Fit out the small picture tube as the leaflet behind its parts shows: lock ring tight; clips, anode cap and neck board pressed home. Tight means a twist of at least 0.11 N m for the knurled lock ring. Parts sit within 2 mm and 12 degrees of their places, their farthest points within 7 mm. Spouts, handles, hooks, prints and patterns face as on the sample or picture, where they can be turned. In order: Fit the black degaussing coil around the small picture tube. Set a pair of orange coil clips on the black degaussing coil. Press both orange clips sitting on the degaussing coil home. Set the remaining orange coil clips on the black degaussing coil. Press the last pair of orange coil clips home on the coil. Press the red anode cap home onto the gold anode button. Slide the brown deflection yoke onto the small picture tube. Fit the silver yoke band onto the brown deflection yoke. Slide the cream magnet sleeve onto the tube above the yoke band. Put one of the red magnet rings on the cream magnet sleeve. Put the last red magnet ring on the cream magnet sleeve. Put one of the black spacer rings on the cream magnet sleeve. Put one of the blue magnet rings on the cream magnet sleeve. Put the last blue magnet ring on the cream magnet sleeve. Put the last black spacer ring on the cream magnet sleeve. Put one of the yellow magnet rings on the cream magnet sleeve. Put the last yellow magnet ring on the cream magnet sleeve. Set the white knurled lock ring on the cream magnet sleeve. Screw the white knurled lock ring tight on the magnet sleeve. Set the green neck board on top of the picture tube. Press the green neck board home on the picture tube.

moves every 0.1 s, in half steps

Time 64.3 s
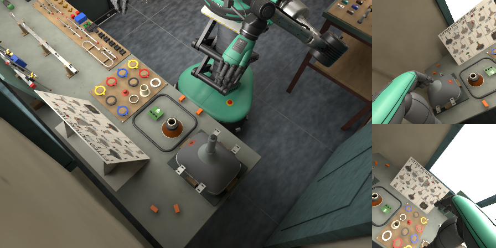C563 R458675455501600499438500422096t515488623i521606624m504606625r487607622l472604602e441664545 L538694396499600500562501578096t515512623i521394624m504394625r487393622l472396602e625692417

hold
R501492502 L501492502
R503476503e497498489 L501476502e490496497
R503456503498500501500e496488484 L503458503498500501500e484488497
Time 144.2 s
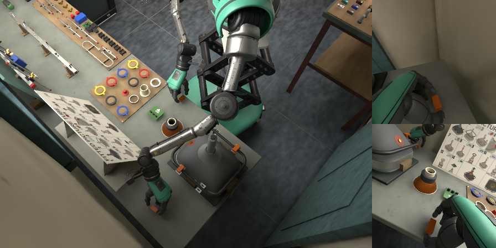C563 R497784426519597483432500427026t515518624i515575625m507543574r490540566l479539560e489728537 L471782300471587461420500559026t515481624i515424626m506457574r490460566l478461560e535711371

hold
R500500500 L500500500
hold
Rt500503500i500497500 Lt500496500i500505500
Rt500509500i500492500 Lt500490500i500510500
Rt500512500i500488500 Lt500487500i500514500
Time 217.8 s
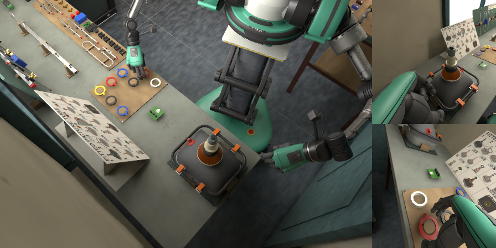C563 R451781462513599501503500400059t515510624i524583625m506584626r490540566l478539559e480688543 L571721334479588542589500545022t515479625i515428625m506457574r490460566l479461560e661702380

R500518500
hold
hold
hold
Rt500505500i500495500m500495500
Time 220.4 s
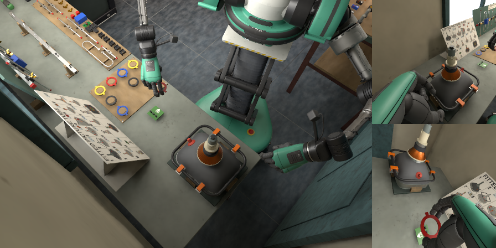C563 R477744412512599501503500400047t515515625i524577626m506577625r490540564l479539558e460680519 L571721334479588542589500545022t515479625i515428625m506457574r490460566l479461560e661702380

R553446417
R551446417
R553446417e476478402
R553446417e484470397
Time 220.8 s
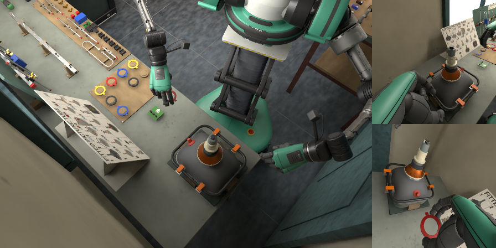C563 R487733395512599501503500400047t515515625i524577626m506577625r490540564l479539558e454678499 L571721334479588542589500545022t515479625i515428625m506457574r490460566l479461560e661702380

R553446417e492470400
R555450418501500498500
R555448418
R555448418
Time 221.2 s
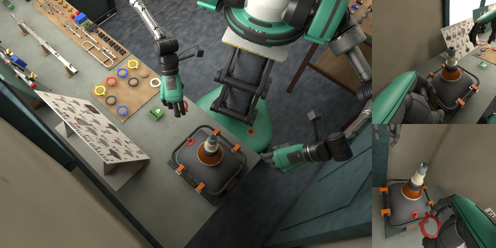C563 R498722378513599501503501400047t515515625i524577626m506577625r490540564l479539558e453671478 L571721334479588542589500545022t515479625i515428625m506457574r490460566l479461560e661703379

R555448418
R557450417
R557454417
R559458417e546470411
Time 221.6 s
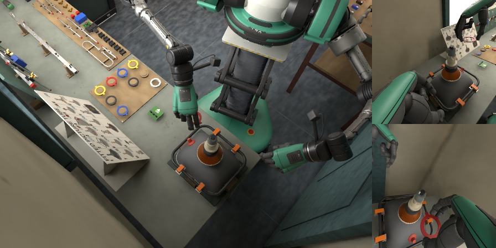C563 R510712360512599501503501400047t515515625i524577626m506577625r490540564l479539558e459666458 L571721334479588542589500545022t515479625i515428625m506457574r490460566l479461560e661703379

R560470424
R558486438
R546506455
R532510470
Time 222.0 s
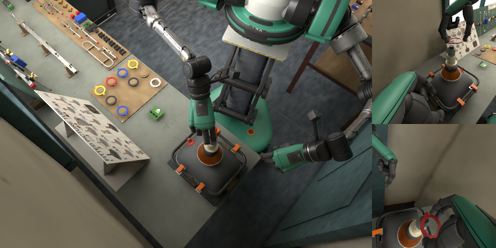C563 R522708347512599501503501400047t515515625i524577626m506577625r490540564l479539558e469663443 L571721334479588542589500545022t515479625i515428625m506457574r490460566l479461560e661702380

R519510485
R507506496
hold
hold
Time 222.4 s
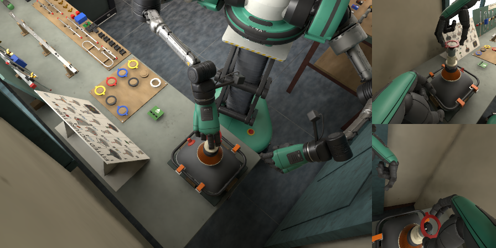C563 R524710345512599501503500400047t515515625i524577626m506577625r490540564l479539558e470664441 L571721334479588542589500545022t515479625i515428625m506457574r490460566l479461560e661702380

hold
R500512500501500498500
R500526500503502497500
R498540499503502497500
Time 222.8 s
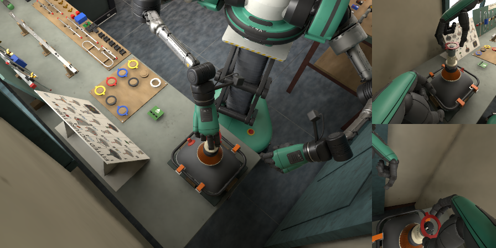C563 R524712345514599501502501400047t515515625i524577626m506577625r490540564l479539558e470665441 L571721334479588542589500545022t515479625i515428625m506457574r490460566l479461560e661702380

R500546500e499514498
R499540502501500498500
R499528502
R498516501
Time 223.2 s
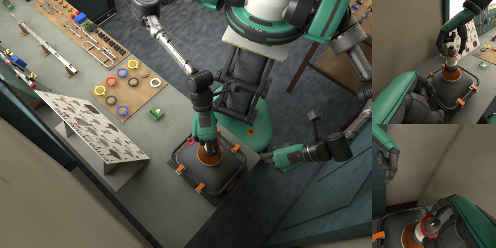C563 R524720345515599502502502400047t515515625i524577626m506577625r490540564l479539558e470668440 L571721334479588542589500545022t515479625i515428625m506457574r490460566l479461560e661702380

R499508502
R500502500
R501500498
R501500498
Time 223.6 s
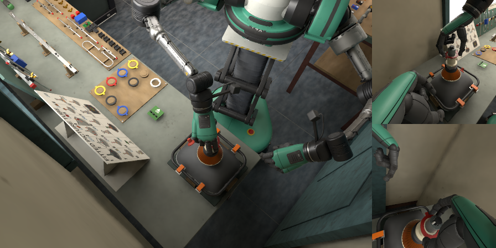C563 R524722345515599502502502400047t515515625i524577626m506577625r490540564l479539558e470668440 L571721334479588542589500545022t515479625i515428625m506457574r490460566l479461560e661702380

R502500499
R502500501
R501500502
R499500504
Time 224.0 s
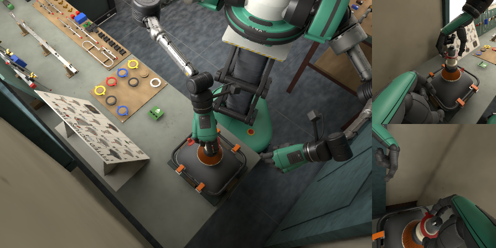C563 R524722345515599502502502400047t515515625i524577626m506577625r490540564l479539558e470668440 L571721334479588542589500545022t515479625i515428625m506457574r490460566l479461560e661702380

R498502501
R498512499
R500524500
R500532500
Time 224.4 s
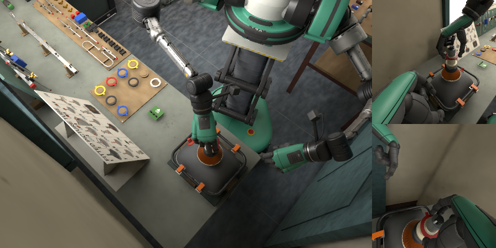C563 R524724345515599502502502400047t515515625i524577626m506577625r490540564l479539558e470670440 L571721334479588542589500545022t515479625i515428625m506457574r490460566l479461560e661702380

R501534502
R500530500
R500524500
R500514500
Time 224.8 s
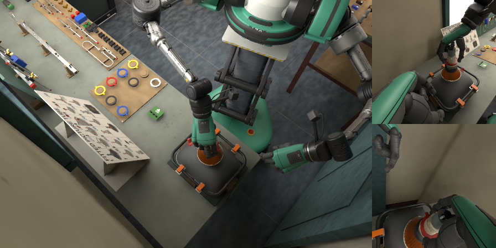C563 R524731345515599502502502400047t515515625i524577626m506577625r490540564l479539558e470672440 L571721334479588542589500545022t515479625i515428625m506457574r490460566l479461560e661702380

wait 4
Rt500501500i500499500m500499500
Rt500499500i500499500m500499500
Ri500501500m500501500
Rt500498500i500502500m500502500
Rt500498500i500503500m500503500
Rt500497500i500504500m500504500
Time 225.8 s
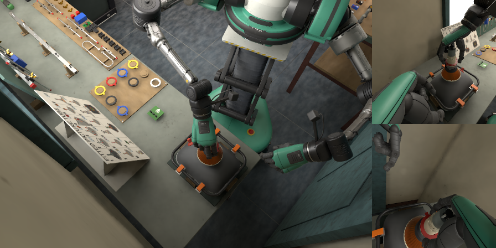C563 R524731345515599502502502400051t515513625i524579626m506579625r490540564l479539558e470673440 L571721334479588542589500545022t515479625i515428625m506457574r490460566l479461560e661702380

Ri500505500m500504500r500500501l500500501
Rm500503500
Rr500500502
Rl500500501
R498492501
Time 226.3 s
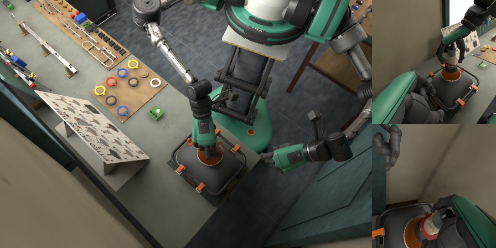C563 R524731345515599502502502400058t515510625i524583626m506583625r490540566l479539559e470673440 L571721334479588542589500545022t515479625i515428625m506457574r490460566l479461560e661702380

R493480502500502500500e499484504
R473476507500510500500
R447482518500520500500
R427498537500526500500
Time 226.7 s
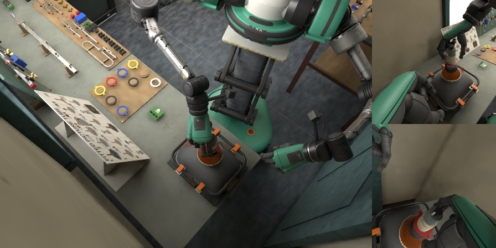C563 R518728346515599501495502400058t515510625i524583626m506583625r490540566l478539559e467670443 L572721334479588542589500545022t515479625i515428625m506457574r490460566l479461560e661702380

R417510557500530500500
R416520574502532501500e454502580
R420526581502532501500e459502584
R422526582501530502500e465504586
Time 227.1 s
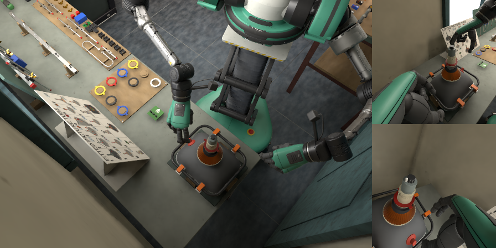C563 R504730358515599498476502403058t515510625i524583626m506583625r490540566l478539559e458671459 L571721334479588542589500545022t515479625i515428625m506457574r490460566l479461560e661702380

R424528582501530502500
R424530582502530501500
R424530582502532501500
R424530582502532501500
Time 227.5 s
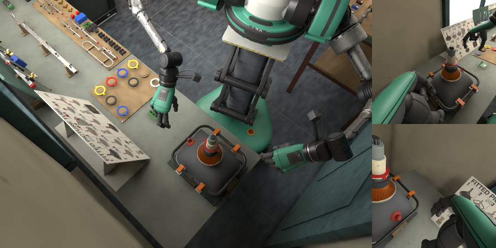C563 R486737377513599495453501412058t515510625i524583626m506583625r490540566l478539559e453674477 L571721334479588542589500545022t515479625i515428625m506457574r490460566l479461560e661702380

R426530583502530501500
R426530583502530501500
R426530583499530502500
R427532581499530502500
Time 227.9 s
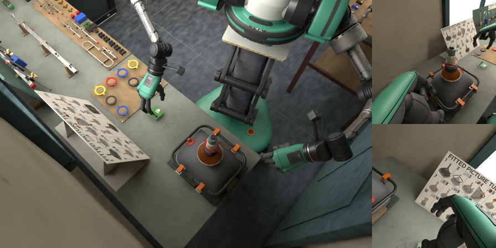C563 R470743394511599492435501424058t515510625i524583626m506583625r490540566l478539559e453678496 L571721334479588542589500545022t515479625i515428625m506457574r490460566l479461560e661702380

R427532581502530501500
R425534580502530501500
R425534580502530501500
R425534578500528500500
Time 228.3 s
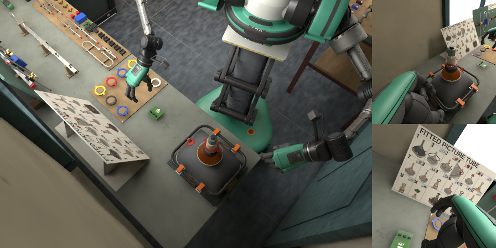C563 R455750411509599490420501440058t515510625i524583626m506583625r490540566l478539559e458681513 L571721334479588542589500545022t515479625i515428625m506457574r490460566l479461560e661702380

R423536578499528502500e530508563
R423538578501530502500e528508554
R424540576502530501500e527508545
R423542571500528500500e524504534
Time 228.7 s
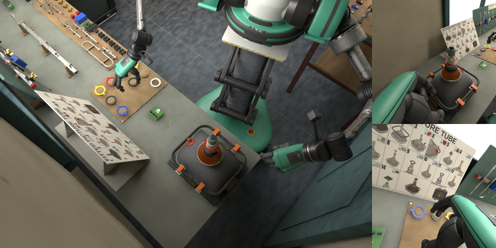C563 R439758427506599489409501458058t515510625i524583626m506583625r490540566l478539559e463682524 L571721334479588542589500545022t515479625i515428625m506457574r490460566l479461560e661702380

R424548570500526500500
R423550565499524502500
R422556563501524502500
R426554556501522502500
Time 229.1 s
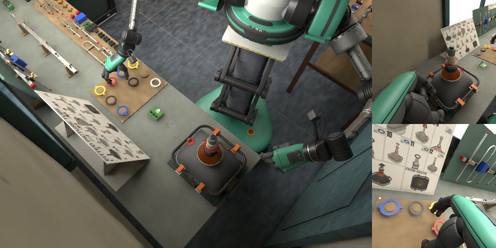C563 R423768441503599488403500475058t515510625i524583626m506583625r490540566l478539559e465682527 L571721334479588542589500545022t515479625i515428625m506457574r490460566l479461560e661702380

R437550546500520500500
R450538537500514500500
R466526525500510500500
R481514515499506502500
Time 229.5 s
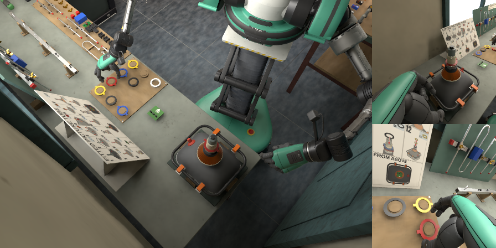C563 R412777449502599488401500485058t515510625i524583626m506583625r490540566l478539559e464682525 L571721334479588542589500545022t515479625i515428625m506457574r490460566l479461560e661702380

R492506506
hold
hold
hold
R504514501502502499500
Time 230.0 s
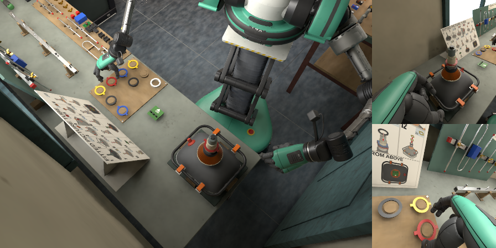C563 R411777450501599487401500487058t515510625i524583626m506583625r490540566l478539559e463682524 L571721334479588542589500545022t515479625i515428625m506457574r490460566l479461560e661702380

R505528504502504499500
R503532503
R501528502
R502516501
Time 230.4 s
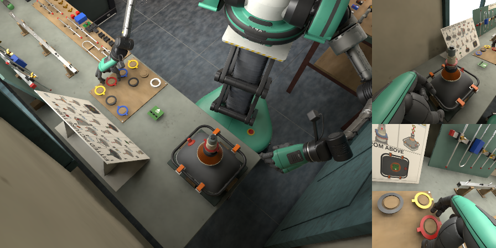C563 R412783450502599488401500488058t515510625i524583626m506583625r490540566l478539559e461683521 L571721334479588542589500545022t515479625i515428625m506457574r490460566l479461560e661702380

R502506501
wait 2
Rt500502500i500497500m500497500
Rt500505500i500495500m500495500
Rm500495500
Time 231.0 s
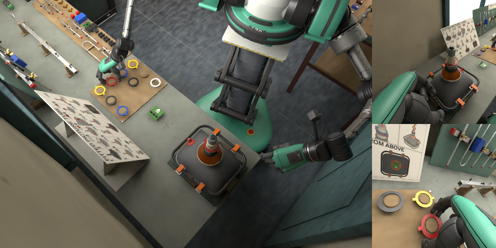C563 R412784450502599488401500488056t515511625i524582626m506582625r490540566l478539559e461683520 L571721334479588542589500545022t515479625i515428625m506457574r490460566l479461560e661702380

Rt500504500i500495500m500495500
Rt500504500i500496500m500496500
Rt500500499i500499500m500499500
R500498500t500501500r500500499l500500499
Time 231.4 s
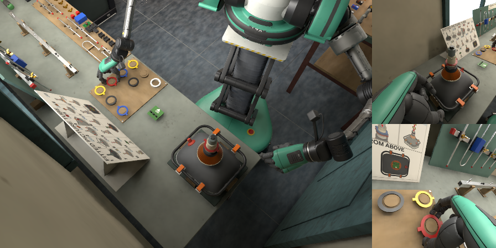C563 R412784450502599488401500488047t515514625i524577626m506577626r490540566l478539559e461683520 L571721334479588542589500545022t515479625i515428625m506457574r490460566l479461560e661702380

R501484498
R504468495t500503500i499498500m500499500r500500498
R518452480l501500499
R533444464
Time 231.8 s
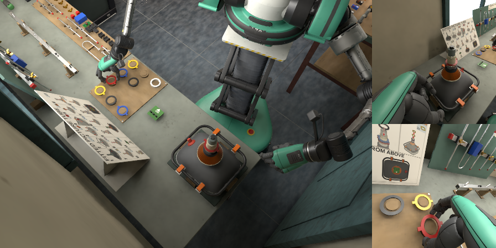C563 R413779448502599488401500489047t515515625i524577626m506577626r490540564l479539558e462682523 L571721334479588542589500545022t515479625i515428625m506457574r490460566l479461560e661702380

R551440446
R562440437
R570442431m500498499
R574446432
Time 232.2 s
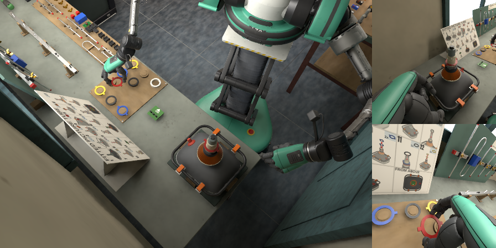C563 R425766436501599488401500489047t515515625i523577626m506577626r491540564l479539558e462682521 L571721334479588542589500545022t515479625i515428625m506457574r490460566l479461560e661702380

R576448432
R575448434
R574448432
R574448432
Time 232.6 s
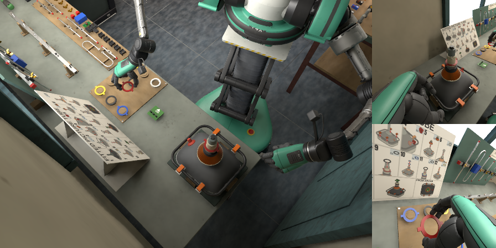C563 R439757424501599488401500489047t515514625i523576626m506577625r491540564l479539558e457681512 L571721334479588542589500545022t515479625i515428625m506457574r490460566l479461560e661702380

R574448432
R576450432
R576450432e484484412
R576448432e490478405
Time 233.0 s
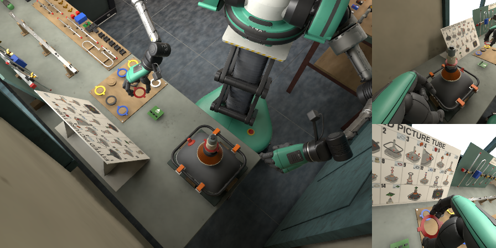C563 R456745408501599488401500489047t515514625i523576626m506577625r491540564l479539558e453679496 L571721334479588542589500545022t515479625i515428625m506457574r490460566l479461560e661702380

R574448432
R576450432
R576450432
R576450432
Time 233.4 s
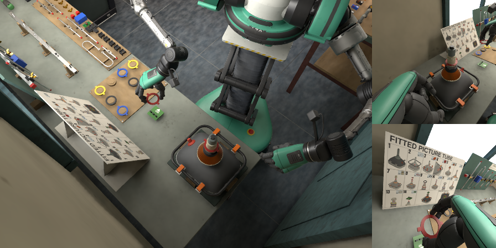C563 R471735394501599488401500489047t515514625i523576626m506577625r491540564l479539558e453675476 L571721334479588542589500545022t515479625i515428625m506457574r490460566l479461560e661702380

R574450432e526474401
R576450432e535474402
R576450432e539474409
R576452432e546476411
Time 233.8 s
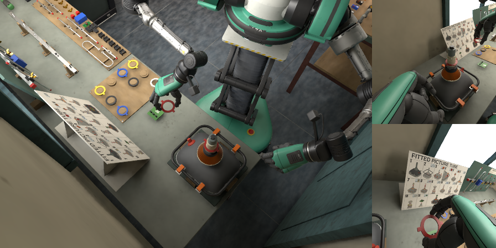C563 R487725380501599488401500489047t515514625i523576626m506577625r491540564l479539558e460670456 L571721334479588542589500545022t515479625i515428625m506457574r490460566l479461560e661702380

R576452430e554470416
R578452431500498500500e563458420
R578454431e571446427
R576454430e580446433
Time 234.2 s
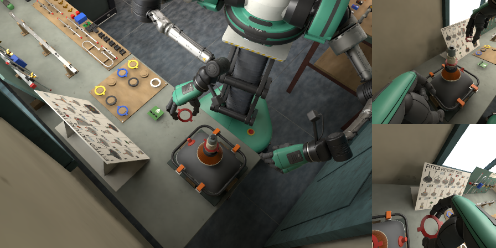C563 R503715365501599489401500488047t515514625i523576626m506577625r491540564l479539558e473662439 L571721334479588542589500545022t515479625i515428625m506457574r490460566l479461560e661702380

R576456430e580466438
R574462432e581482442
R568480436
R558494444
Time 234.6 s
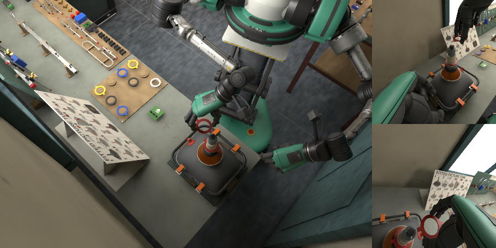C563 R518707351501599489401500488047t515514625i523576626m506577625r491540564l479539558e490657426 L571721334479588542589500545022t515479625i515428625m506457574r490460566l479461560e661702380

R541508460
R526508474
R512506489
hold
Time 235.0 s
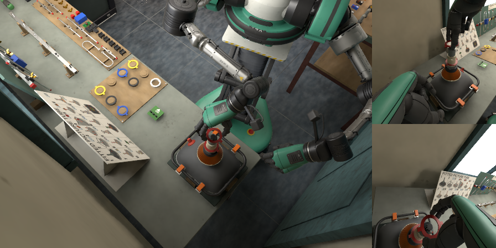C563 R524709345501599489401500488047t515514625i523576626m506577625r491540564l479539558e498659421 L571721334479588542589500545022t515479625i515428625m506457574r490460566l479461560e661702380

hold
hold
R499512502496498499500
R497526503494498498500
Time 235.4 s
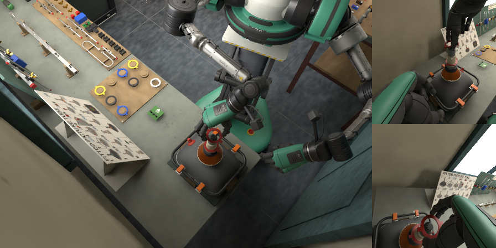C563 R524709345501599488401500488047t515514625i523576626m506577625r491540564l479539558e497660422 L571721334479588542589500545022t515479625i515428625m506457574r490460566l479461560e661702380

R496540505494498498500
R497546503
R499542502498500499500e496512499
R500530500
